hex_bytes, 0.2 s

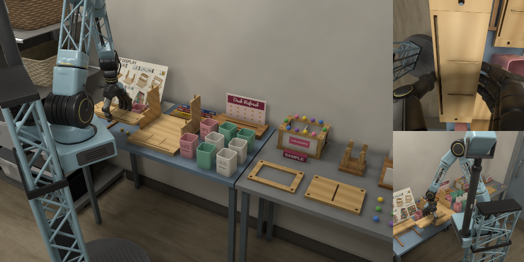R -441 872 1629, -1 100 0, 52 0 86, 88, tips 0 -59 176, 30 53 178, 0 53 178, -30 53 178. Base. Camera 1020, -2 52 85, 100 3 0

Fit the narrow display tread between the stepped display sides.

5D78C573E80080080083B800800800800800800800800800800800800800800800
